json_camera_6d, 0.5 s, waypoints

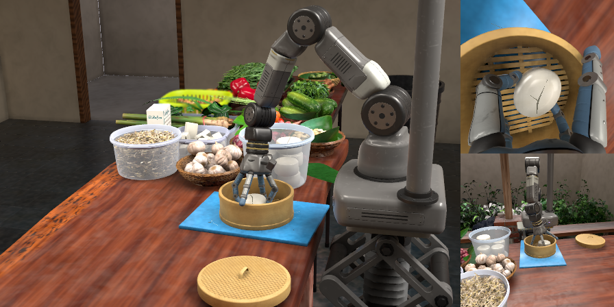R 61 127 1717, -7 100 5, -93 -9 36, 65, tips 0 -40 123, 87 0 116, 0 38 123, -88 0 116. Camera 726, -2 -95 -32
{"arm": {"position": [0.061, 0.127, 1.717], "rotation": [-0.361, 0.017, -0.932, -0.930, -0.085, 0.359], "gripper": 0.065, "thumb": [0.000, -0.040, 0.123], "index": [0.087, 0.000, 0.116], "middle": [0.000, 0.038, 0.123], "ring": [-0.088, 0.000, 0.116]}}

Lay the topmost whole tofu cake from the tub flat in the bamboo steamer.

{"arm": {"position": [0.061, 0.127, 1.716], "rotation": [-0.361, 0.017, -0.932, -0.930, -0.085, 0.359], "gripper": 0.089, "thumb": [0.000, -0.051, 0.123], "index": [0.094, 0.000, 0.111], "middle": [0.000, 0.051, 0.123], "ring": [-0.092, 0.000, 0.113]}}
